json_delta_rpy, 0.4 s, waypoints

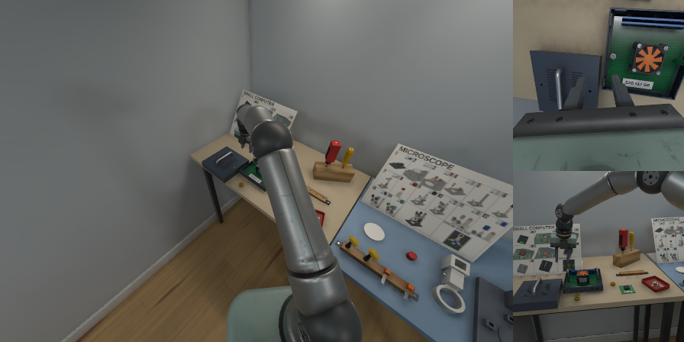R 747 133 153, 23 1 -97, -60 -78 -15, 40. Head -5 46. Camera 13 143 740, 69 -6 -72, -8 -100 0

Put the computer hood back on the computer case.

{"arm": {"position": {"x": 40.1, "y": 126.4, "z": -42.3}, "rotation": {"roll": 6.0, "pitch": 1.4, "yaw": -7.9}}}
